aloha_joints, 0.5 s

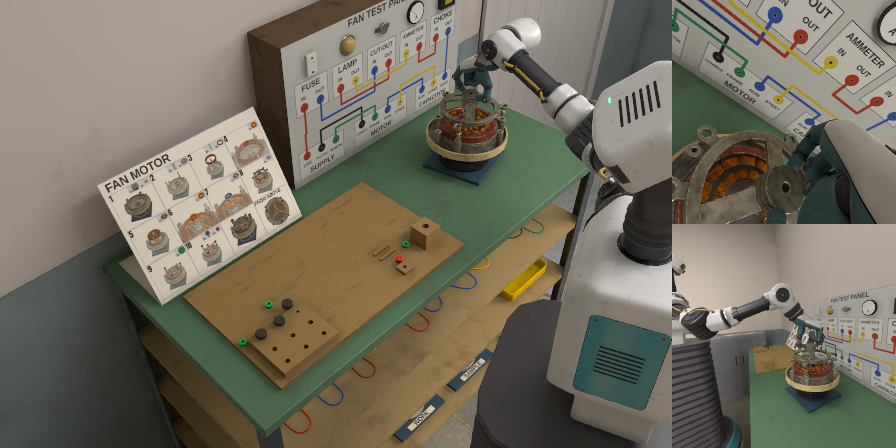R joints 34 66 62 56 -70 -3, 442 -731 195, 0 -1 -100, 91 -41 1, 22, tips 17 21 107, 17 71 108, 7 45 63, -11 43 56, -22 42 51. Torso joints 344. Base. Camera 56 702 1098, 36 -65 -67, -89 -45 -4
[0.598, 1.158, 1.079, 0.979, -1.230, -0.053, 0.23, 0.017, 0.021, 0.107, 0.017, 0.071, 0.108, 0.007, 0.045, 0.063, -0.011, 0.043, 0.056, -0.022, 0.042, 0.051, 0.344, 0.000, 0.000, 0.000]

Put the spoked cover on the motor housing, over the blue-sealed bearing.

[0.594, 1.145, 1.055, 0.997, -1.210, -0.125, 0.07, 0.018, 0.041, 0.099, 0.021, 0.052, 0.099, 0.007, 0.045, 0.062, -0.011, 0.043, 0.055, -0.021, 0.041, 0.052, 0.345, 0.000, 0.000, 0.000]
